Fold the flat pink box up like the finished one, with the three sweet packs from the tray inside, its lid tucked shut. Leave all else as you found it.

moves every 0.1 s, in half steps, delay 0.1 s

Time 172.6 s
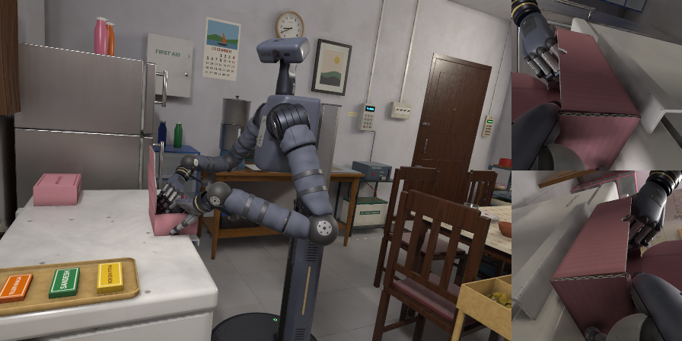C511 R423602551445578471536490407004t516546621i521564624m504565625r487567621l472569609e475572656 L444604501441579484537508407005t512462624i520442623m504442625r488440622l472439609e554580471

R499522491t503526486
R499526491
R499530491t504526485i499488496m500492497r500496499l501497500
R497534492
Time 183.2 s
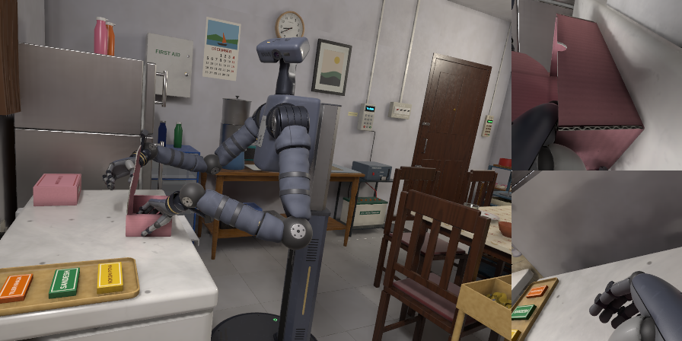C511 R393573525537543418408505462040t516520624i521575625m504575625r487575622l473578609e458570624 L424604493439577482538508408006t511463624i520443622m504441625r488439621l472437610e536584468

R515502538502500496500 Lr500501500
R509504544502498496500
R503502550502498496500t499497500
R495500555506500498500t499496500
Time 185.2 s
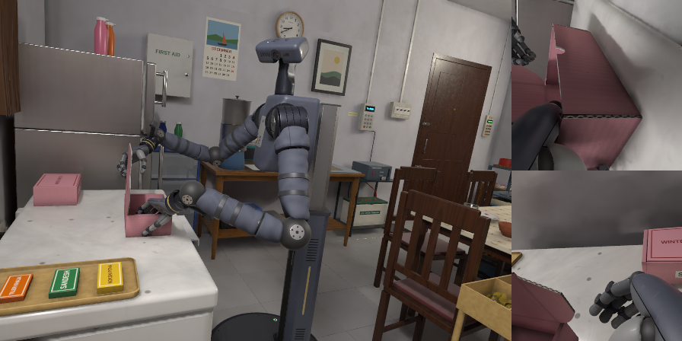C511 R391572559534565432408507462041t515518624i521575625m504575625r487575622l473578609e459563648 L424603493441578480541507409004t513461623i520442623m503441625r487439621l473439609e536584469

L500498500
Lt503478490i500508497m501509496
hold
hold
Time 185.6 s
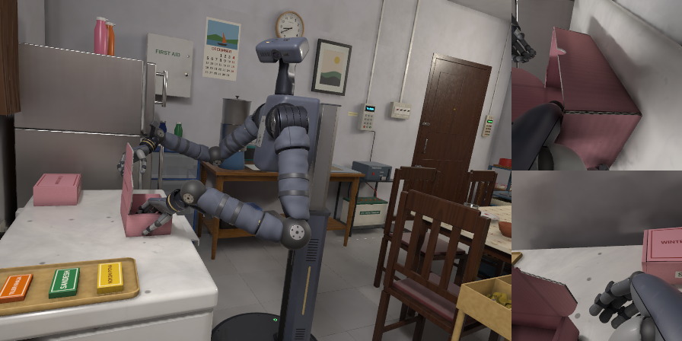C511 R391572559534565432408507462041t515518624i521575625m504575625r487575622l473578609e459563648 L424603493442578478543507410004t513461623i520442623m504441625r487439621l473439609e536585471

R476508489498496497500 L498502501t501486495i500505498m500505498l499500500
R449512480493494493500 Lt500498500i500501500m500501500r500501500l499500500
R439514475492494491500 L497502499501500502500t500501500i500499500m500499500r500499500l500499500
R439516475493496493500 L497498499t500502500i500497500m500497500r500497500l500497500
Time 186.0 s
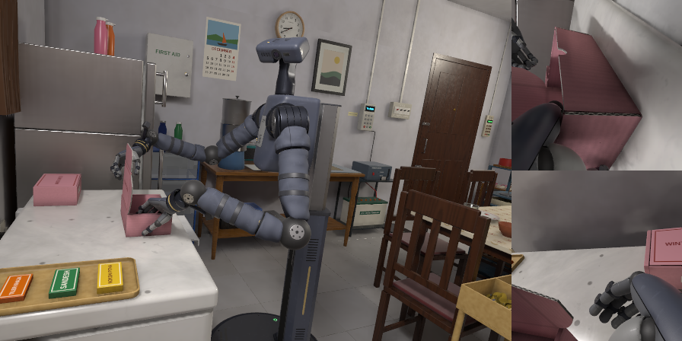C511 R384574557538561431409510459041t515518624i521575625m504575625r487575622l473578609e455562642 L424603493442578478543507410006t513463624i520442624m504441626r487440621l472439609e536585471

R440514476493496493500 L498490501500500500500t500503499i500496500m500496499r500495500l500497500
R441512478493496493500 L498482501501500497500t500508500i500493501m500493500r500493500l500493500
R445514476493496493500 L497486502505502485500t501517500i500483502m500486500r500489500l500488500
R451516472492498491500 L495496503509502473500t502523501i500476502m500485501r500482501l500481500
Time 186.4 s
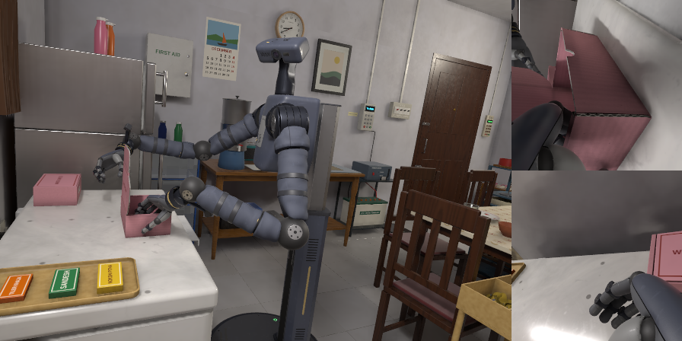C511 R371576551545554429412513454041t515518624i521575625m504575625r487575622l473578609e446556628 L424601493443580479543507410019t513468624i520435624m504435625r487433621l472433609e534585470

R474516467494502490500 L495500503510500470500t502527500i500472501m500481500r500477501l500476499
R495516463495504492500 L496500505510500470500t501519500i500482500m500482500r500482500l500482498
R512512466494506494500 L499500506509502469500i501494499e446494496
R519508469494508494500 L499500506510502468500
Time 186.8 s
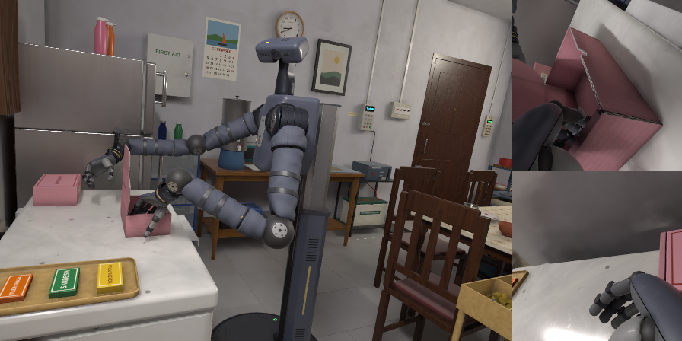C511 R367579543548547426413516454041t515518624i521575625m504575625r487575622l473578609e440548615 L423601494463592486543504410073t515496624i520406626m504412626r487409622l472407608e523583467

R520510471497508495500 L494500506511502469500
R520510471497506495500 L494502506508502471500
R513506480498504497500 L494504506506500480500
L495508508503500486500
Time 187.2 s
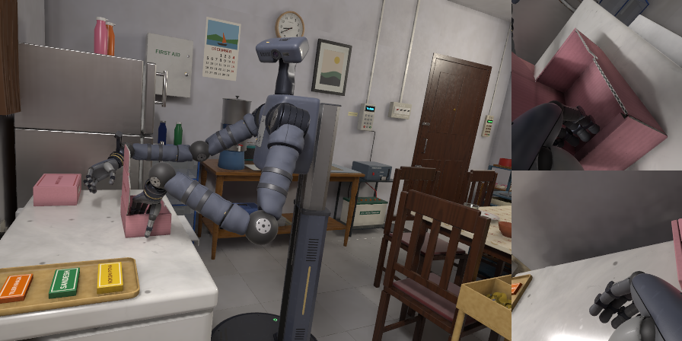C511 R371581536546543422411518458041t515518624i521575625m504575625r487575622l473578609e444555615 L423602496484598493542500409076t515498624i521407625m504408626r487407622l473407608e512581466

R501500502 L495510510503500489500
L495510510504500491500
L497512507501500494500
L499514503498500497500
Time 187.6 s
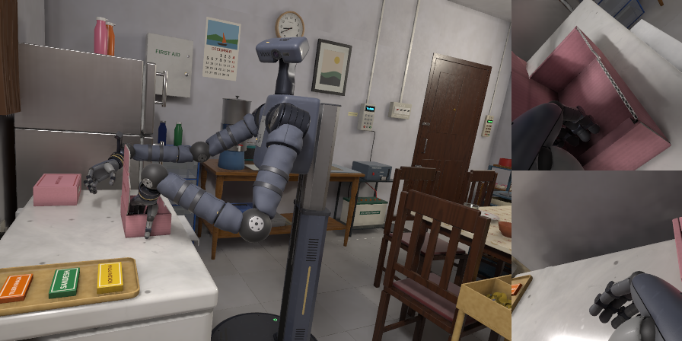C511 R371581536545543422411518458041t515518624i521575625m504575625r487575622l473578609e445555615 L422604498492600495542499409075t515498624i521408625m504408626r487407622l473407608e507581467

L500520500
L500526500496500498500m501499499
hold
Li500499501
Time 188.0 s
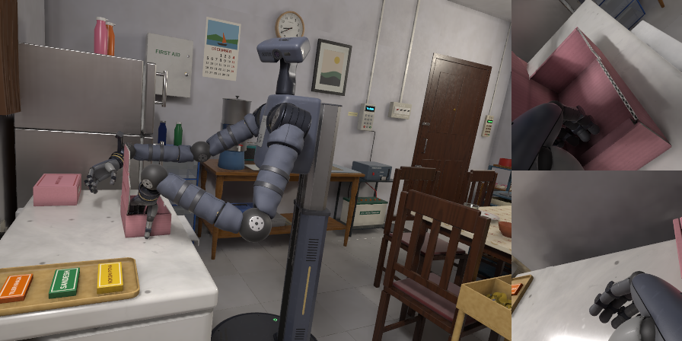C511 R372581536545543422411518458041t515518624i521575625m504575625r487575622l473578609e445555614 L422604498492600496542500409075t515498624i521409625m504408625r487407622l473407608e506581468

hold
L501526497i500498501m500500501
hold
hold
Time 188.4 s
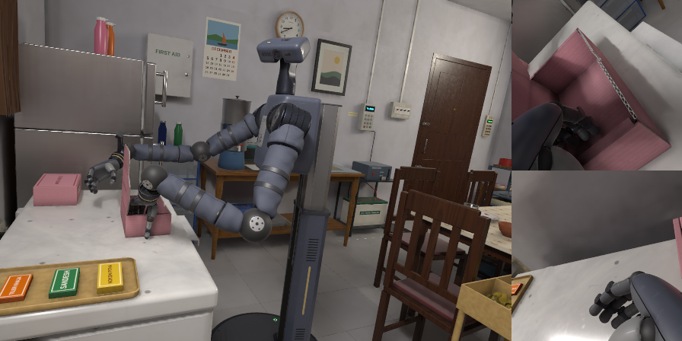C511 R372581536545543422411518458041t515518624i521575625m504575625r487575622l473578609e445555614 L422604498491600497542501409075t515498624i521409625m504407625r487407622l473407608e507581468

Li501497500
R494504502
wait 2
R494502499 Li501497500
hold
R502502503 Li501496500
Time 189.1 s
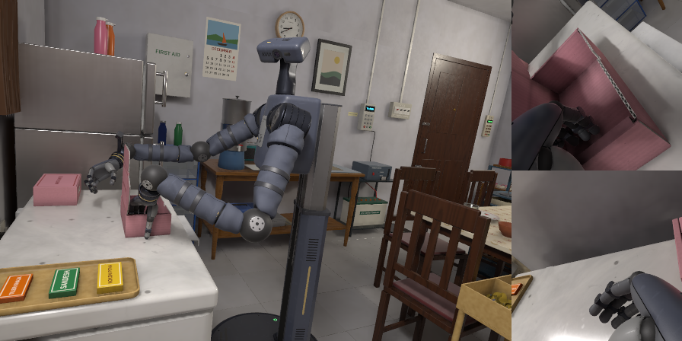C511 R371581536545543422411518458041t515518624i521575625m504575625r487575622l473578609e445555614 L422604498491600497542501409075t515498624i521409625m504408626r487407622l473407608e507581468

R512504511
R518504517499502498500
R521502518
R521502515e518520536
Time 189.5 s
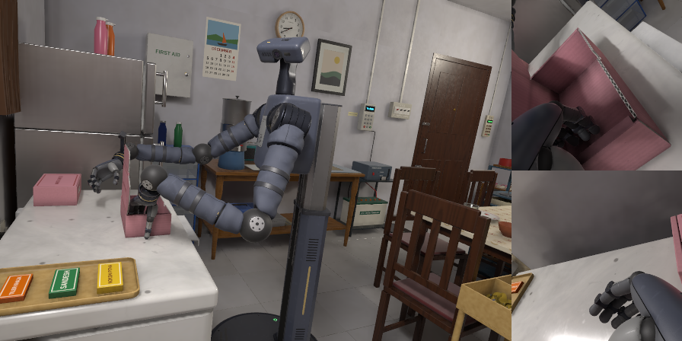C511 R374581538545543421411518459041t515518624i521575625m504575625r487575622l473578609e447559619 L422604498491600497542501409076t515498624i521408625m504408626r487407622l473407608e507581468

R519504512500500500500
R520506509
R523506507t499499500
R527506505 Li500496500
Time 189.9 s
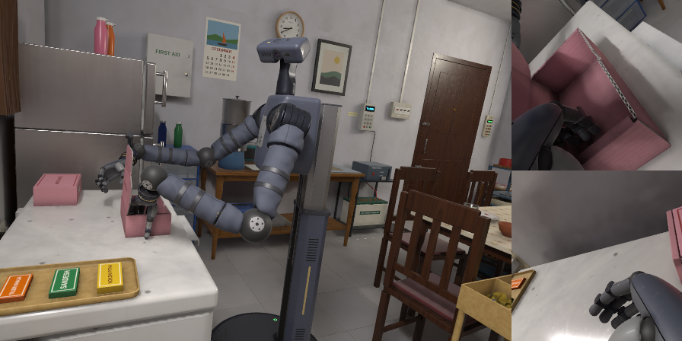C511 R380581541544543421410518459040t516520624i521575625m504575625r487575622l473578609e451563625 L422604498491600497542501409075t515498624i521408625m504408626r487407622l473407608e507581468

R529506498
R524506497t499496501 Li500495500
Rt500494501 L500526500
R501504497t499492501
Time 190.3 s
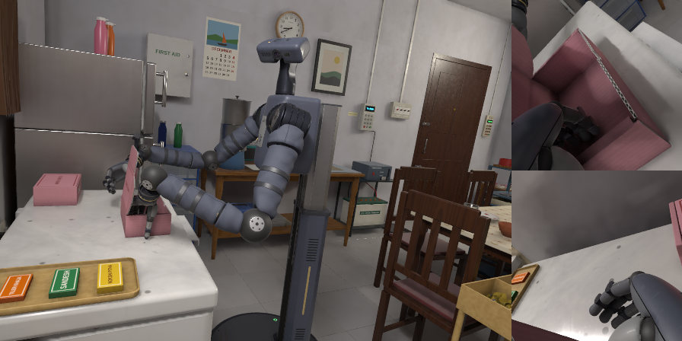C511 R386581542544543421410518459036t515524624i521575625m504575625r487575622l473578609e455567629 L422604498491600497542501409075t515498624i521409626m504408626r487407622l473407608e507581468

Rt499491501
Rt499490501
Rt500490501
Rt500490501 Li501494499
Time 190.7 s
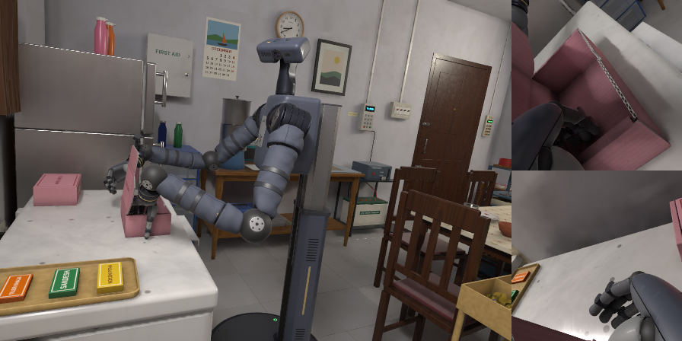C511 R386581542544543421410518459038t515522624i521575625m504575625r487575622l473578609e455567630 L422604498491600497542501409075t515498624i521408626m504408626r487407622l473407608e507581468

Rt500491500
Rt500492500
Rt500493500
Lm499500500
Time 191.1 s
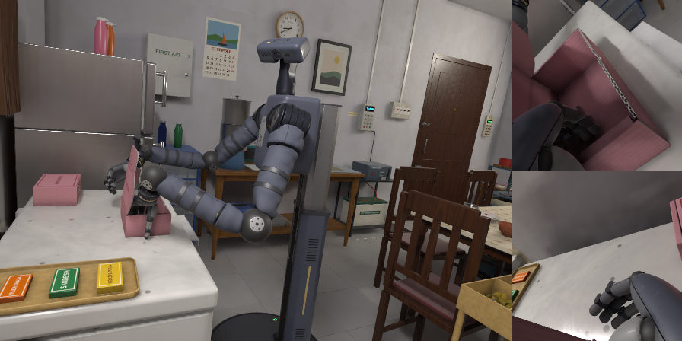C511 R386581542544543421410518459042t515517624i521575625m504575625r487575622l473578609e455567630 L422604498491600497542501409076t515498624i521408625m505408626r487407622l473407608e507581468

hold
Rt501495501
R503504493t501496501
R516504485 Lm500500499
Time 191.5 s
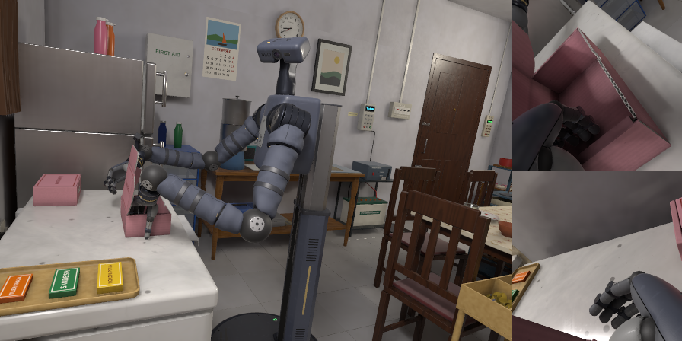C511 R386581542544543421410518459043t515516624i521575625m504575625r487575622l473578609e455567630 L422604498491600497542501409076t515498624i521408625m504408626r487407622l473407608e507581468

R524500478498500501500t501497500
R525492472498500504500t500498500
R520486468497500507500
R511482465496500509500t501500500 Li500494500m500500501
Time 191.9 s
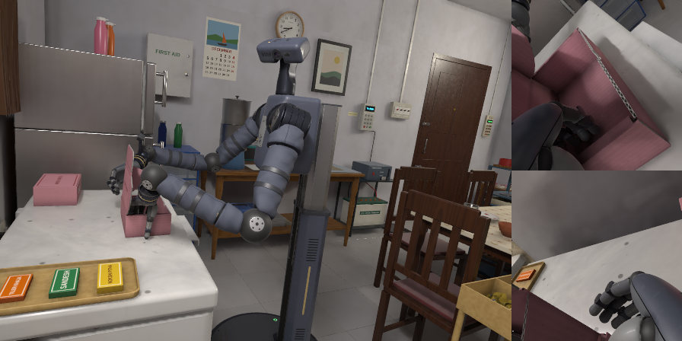C511 R391580538544543421410516459044t515515625i521575625m504575625r487575622l473578609e458569630 L422604498491600497542501409076t515498624i521408625m504408625r487407622l473407608e507581468

R504482465496500509500t502501500
R498486466495500508500
R492486469496500505500t502502500
R486488471498500504500t502503500 Li501494500
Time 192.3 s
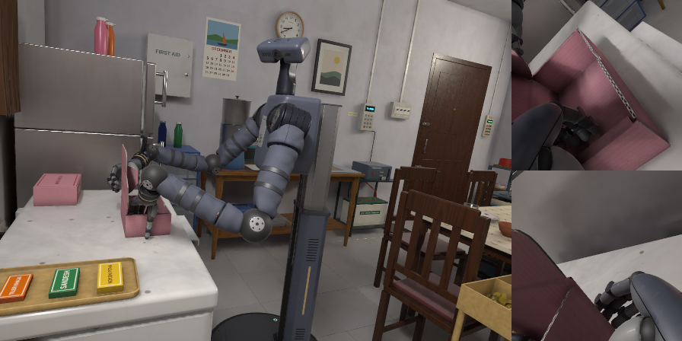C511 R394576531541543420410508458044t514515625i521575625m504575625r487575622l473578609e458570627 L423604498491600497542501409076t515498624i521408626m504408626r487407622l473407608e507581468

R481492474498500504500
R478498476t503504500 Li501493499
R474502478499502503500t503504499
R474502478t503505499
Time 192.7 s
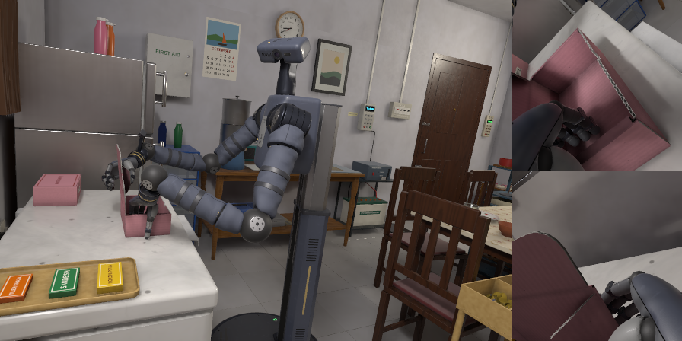C511 R391574525540543419410505458044t514516625i521575625m504575625r487575622l473578609e456569622 L423604498491600497542501409076t515498624i521408626m504408626r487407622l473407608e507581468

R479504482
R486502492t501504500 Li501494499
R498502504
R510504515t501504500
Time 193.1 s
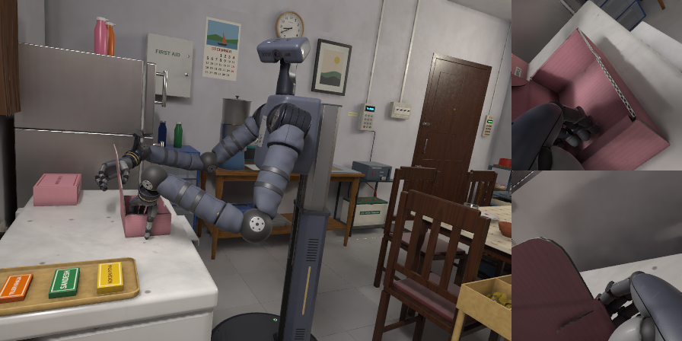C511 R388574521539543419409504458042t516518624i521575625m504575625r487575622l473578609e454567618 L423604498491600497542501409076t515498624i521407625m504408626r487407622l473407608e507581468

R517504523501500497500
R520502525t500502500
R517504527501500497500t499502500
R513504532502500496500t499501500
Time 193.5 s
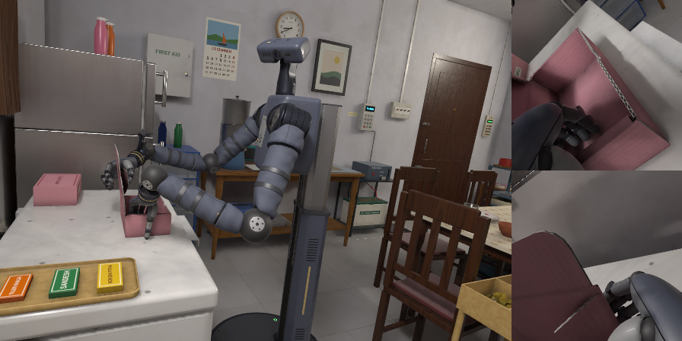C511 R392573525539543419409505459039t517520624i521575625m504575625r487575622l473578609e456569623 L422604498491600497542501409076t515498624i521407625m504408625r487407622l473407608e507581468

R510506539501500494500t499500500
R505506546501500494500t499500500
R500504552504498495500 Li501495500
R490502559506498498500t499499500m499500500
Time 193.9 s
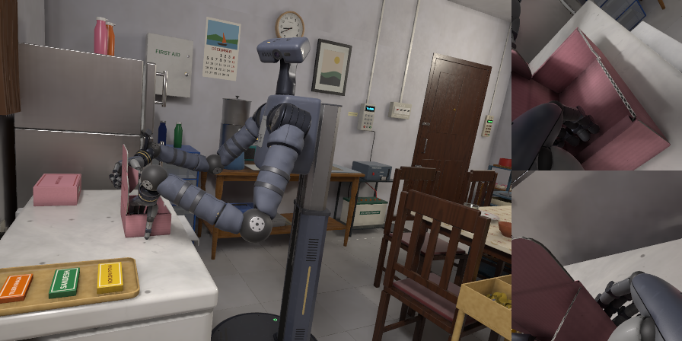C511 R395574534540543419409508459039t516521624i521575625m504575625r487576622l473578609e460571630 L422604498491600497542501409076t515498624i521407625m504408625r487407622l473407608e507581468

R481500564509498504500t499498500m499498500 Lm501500499
R477496564514498508500t500498500
R471494566521498511500e484466543
R467492568527498513500 Lm500500501
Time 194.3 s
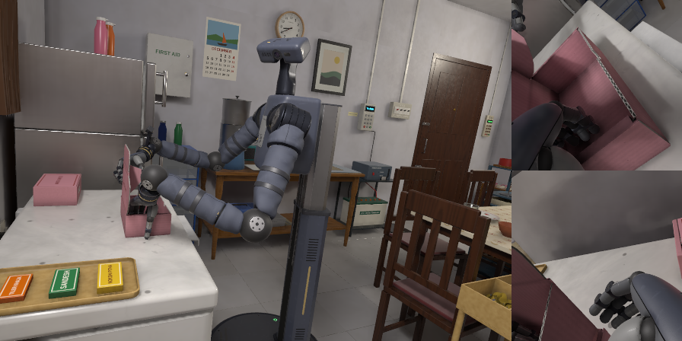C511 R393573548540550423409509459041t515519624i521575626m504575625r487575622l473578609e459568639 L422604498491600497542501409076t515498624i521408625m505408625r487407622l473407608e507581468

R471492556525498513500 Lm499500501
R484498527513498506500
hold
hold
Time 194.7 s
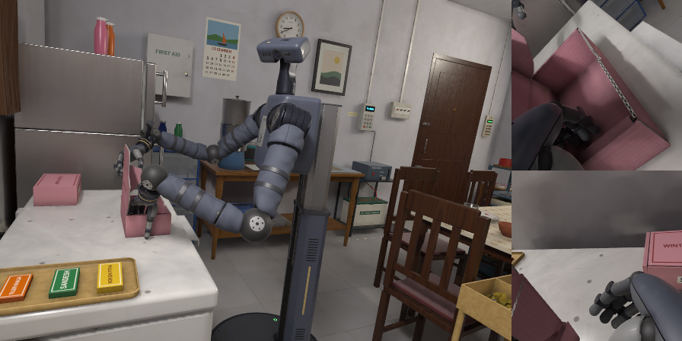C511 R388572559536565433409508459041t515519624i521575626m504575625r487575622l473578609e456561645 L422604498491600497542501409076t515498624i521408625m504408625r487407622l473407608e507581468

R496504500500500500500
hold
R502504506505498504500t500496500i500504500m500504500r500504500l500504500 L501516502t500495500i500503500m500505500r500505500l500504501
R516504518515494509500 L504494502i500505500
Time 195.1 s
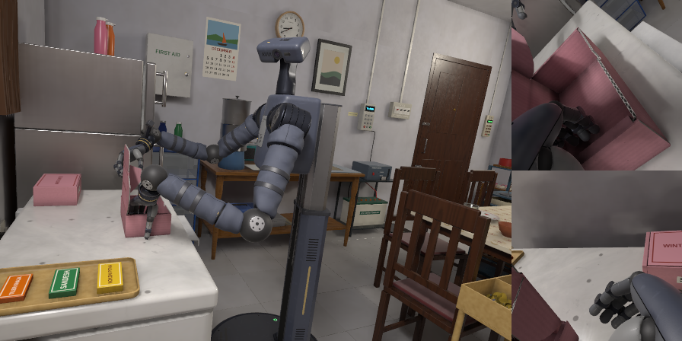C511 R388572560536566433409507458041t515519624i521575626m504575625r487575622l473578609e456561645 L422604498491600497542501409076t515498624i521408625m504408625r487407622l473407608e507581468

R527504528522490517500i500503500 L505466504496498498500
R532502532526490519500 L508436505505494504500t500494500e494498499
R536502531526490519500 L514422500514490508500t500499500l499496499e504502502
R536502531525490517500 L517420497521484508500
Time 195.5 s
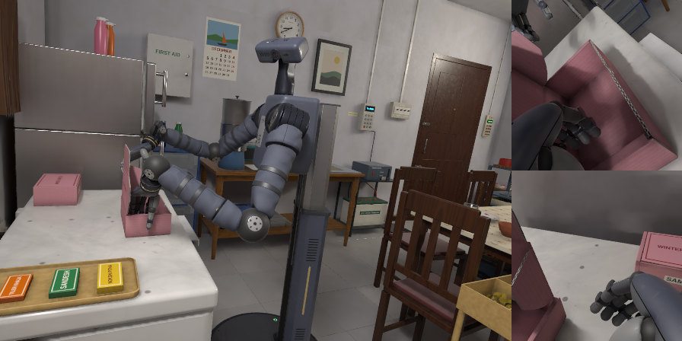C511 R393574566530580449411504454049t515515624i521579626m503579626r487579622l473581609e458559652 L424594499491600499545504411064t515492624i521412625m504413625r487412622l473414610e506581467

R534504531525488517500 L519432486521478508500l499497499
R534506531525488517500 L526456470515472505500
R534504531526490519500 L531476455507466500500
R535504533526490519500 L534490448503464498500
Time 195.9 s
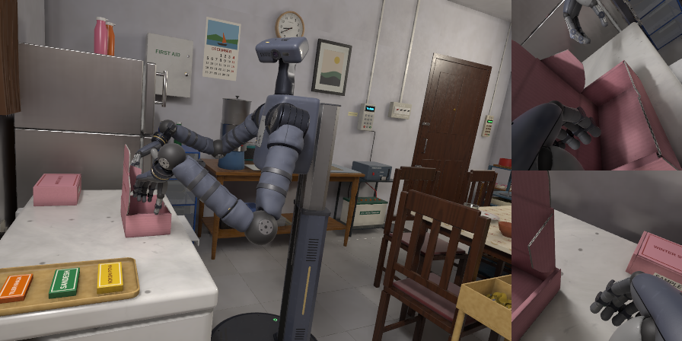C511 R401575574522592467415501447049t515515624i521579626m503579626r487579622l473581609e461556660 L429581495485598510561517422065t515493624i521412625m504413625r487412622l473410609e511582467

R528504525520492513500 L534498445502464496500
R515502512510496505500 L534500445501464494500e548508505
R504502502503498501500 L531500445501464494500
L528500447501464494500
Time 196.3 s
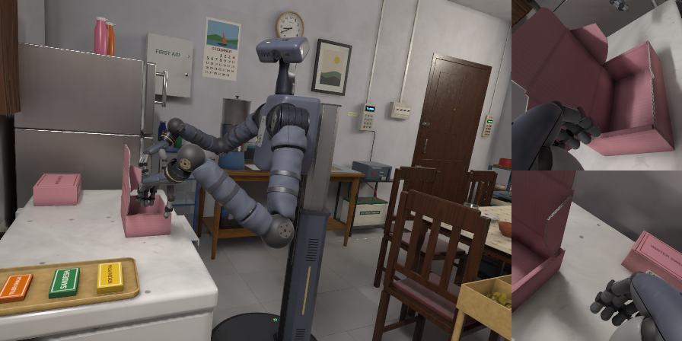C511 R405576579515597480418501443049t515515624i521579626m503579626r487579622l473581609e463554665 L436580482485599508580517443065t515493624i521412625m504413625r487412622l472410609e523583466

L526502448500464496500
L524504447500464496500
L517504449501464494500
L510506451501464494500e510506512
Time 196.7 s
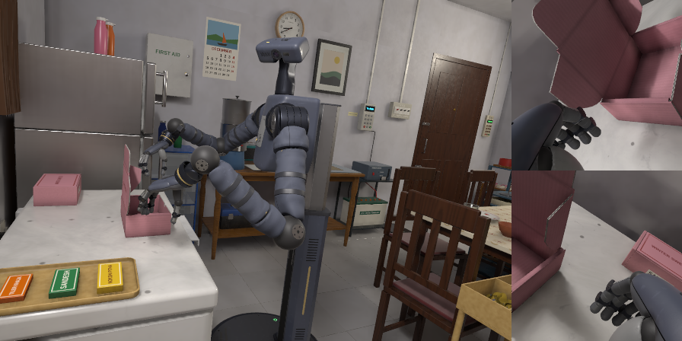C511 R405576579515597480418501443049t515515624i521579626m503579626r487579622l473581609e463554665 L442581470487599505594514468065t515493624i521412625m504413625r487412622l472410609e531584468

L505510452500464493500e503506512
L501512452499464491500
L498512452500464493500
L495512454498464494500
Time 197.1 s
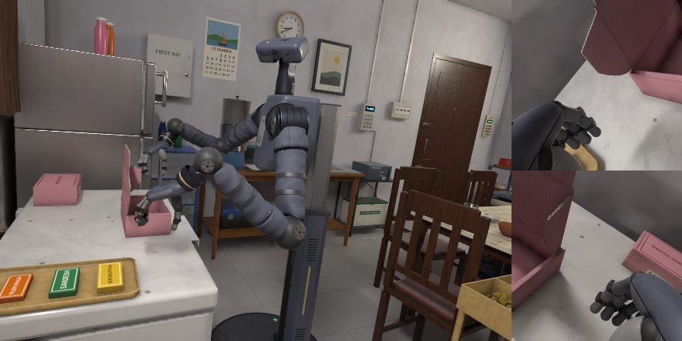C511 R405576579515597480418501443049t515515624i521579626m503579626r487579622l473581609e463554665 L443583459491600502599509495065t515493624i521412625m504413625r487412622l472410609e532585470

L493512455498464494500
L492514453500464493500
L492514453499464491500
L492514453499464491500
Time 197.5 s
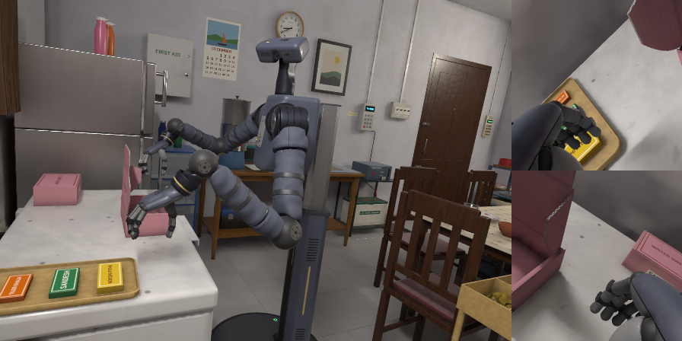C511 R405576579515597480418501443049t515515624i521579626m503579626r487579622l473581609e463554665 L442586449496600501597504523065t515493624i521412625m504413625r487412622l472410609e529585470

L495510463498472494500
L498504482499486498500
R500500500
L500500500500500500500
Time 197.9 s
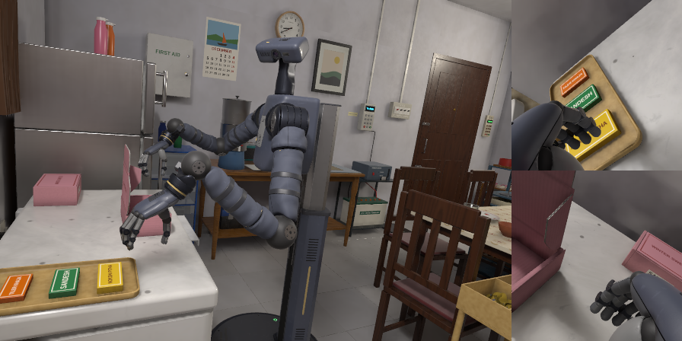C511 R405576579515597480418501443049t515515624i521579626m503579626r487579622l473581609e463554665 L441588442500600500592500539065t515493624i521412625m504413625r487412622l472410609e526585470

hold
hold
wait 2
R503498501
R504498500
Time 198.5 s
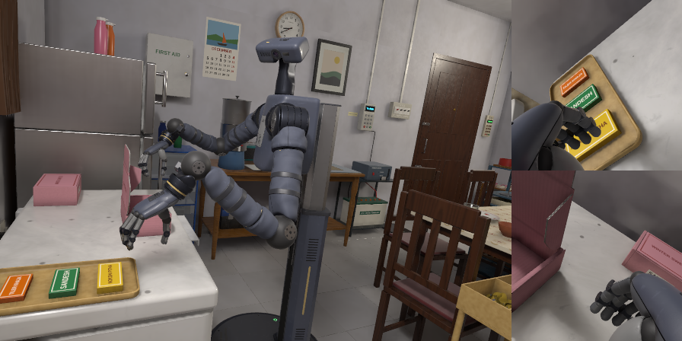C511 R405576579515597480418501443049t515515624i521579626m503579626r487579622l473581609e463554665 L441588442500600500592500539065t515493624i521412625m504413625r487412622l472410609e526585470

R503498501
hold
hold
hold
L478508481
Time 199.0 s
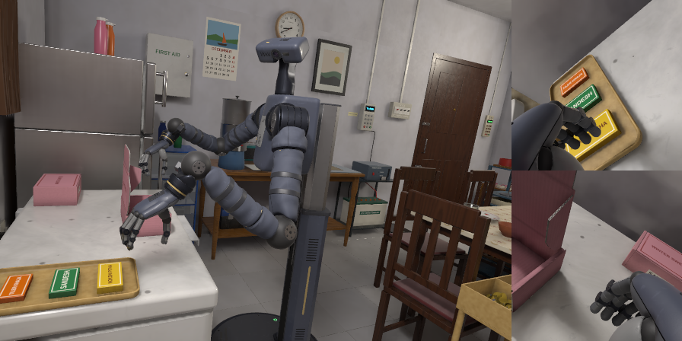C511 R406575579515597480418501443049t515515624i521579626m503579626r487579622l473581609e463554665 L441588442500600500592500539065t515493624i521412625m504413625r487412622l472410609e526585470

L457516458
L447520450
L447520450
L455522455
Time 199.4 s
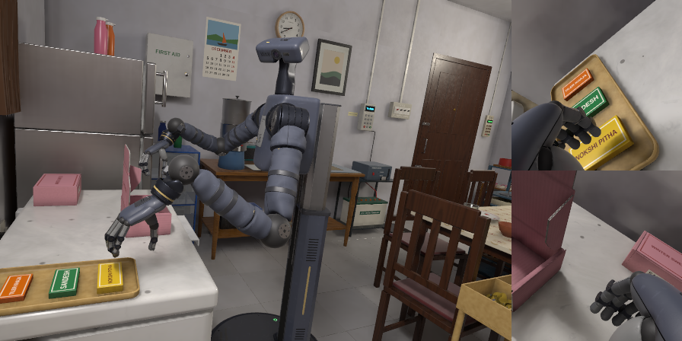C511 R405575579515597480418501443049t515515624i521579626m503579626r487579622l473581609e463554665 L433591435500600501592500539065t515493624i521412625m504413625r487412622l472410609e520583466

L462528462
L476536477
L490542492
L500540500
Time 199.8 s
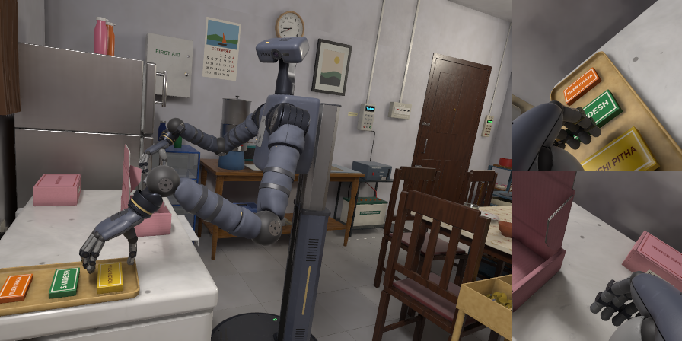C511 R405575579515597480418501443049t515515624i521579626m503579626r487579622l473581609e463554665 L425597427500600501592500539065t515493624i521412625m504413625r487412622l472410609e514581464

L501530502
L501516502
hold
hold
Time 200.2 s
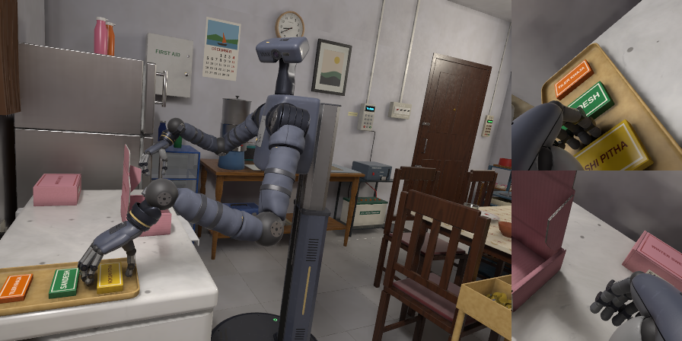C511 R406575579515597480418501443049t515515624i521579626m503579626r487579622l473581609e463554665 L425603427499600500592500539065t515493624i521412625m504413625r487412622l472410609e516582466

Lt500491500i500509500m500509500r500508500l500509500
Lt500488500i500512500m500512500r500512500l500513500
Lt500488500i500512500m500512500r500512500l500512500
Lt500490500i500512500m500512500r500512500l500511500
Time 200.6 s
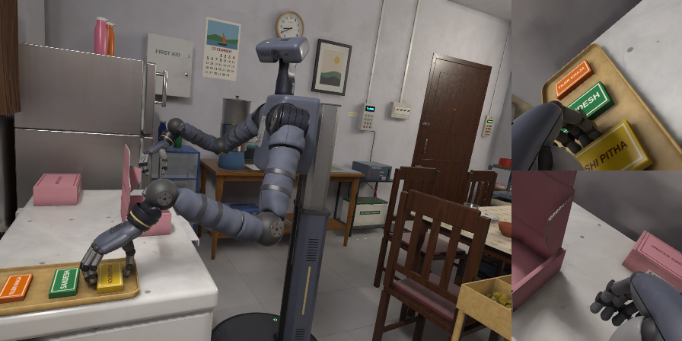C511 R406575579515597480418501443049t515515624i521579626m503579626r487579622l473581609e463554665 L425603427499600500592500539050t515486624i521421625m504421625r487421622l473421609e516582466

Lt500499500i500501500m500500499r501500500l500502500
Lt501493499i500501499m500499499r500501500
Lt501487498i500502499m500499499r500501499
Lr500501499
Lt500487498i500507499m500504499l500502500
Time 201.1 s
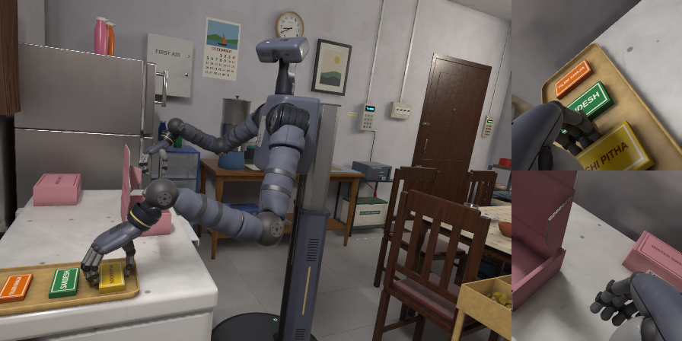C511 R406575579515597480418501443049t515515624i521579626m503579626r487579622l473581609e463554665 L425603427500600500592500539048t515486624i521423625m504422625r487423622l473425609e516582466

hold
Lm501504500r500501500
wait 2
L500472500
L502442503e482492490
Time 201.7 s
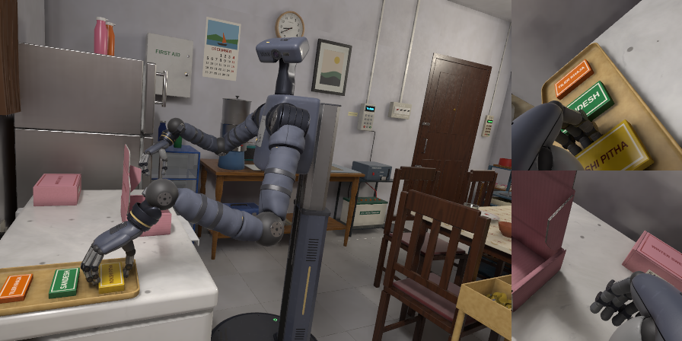C511 R406575579515597480418501443049t515515624i521579626m503579626r487579622l473581609e463554665 L425603427500600500592500539047t516485624i521423625m504423625r487423622l473427609e516582466

L508430521
L517436546500498500500
L528448570
L535460586500498500500
